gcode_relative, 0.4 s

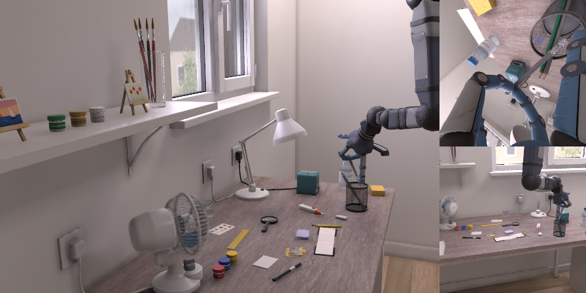R 363 74 187, 66 13 -74, -20 98 -1, 3, tips 0 -9 133, 111 0 132, 0 10 133, -108 0 135. Base. Camera -1269 662 599, 98 -5 -20, -6 -100 -3

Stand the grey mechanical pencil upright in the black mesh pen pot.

G91 G1 X0.8 Y-0.1 Z-1.5 A-0.3 B1.3 C-0.1 S0.0
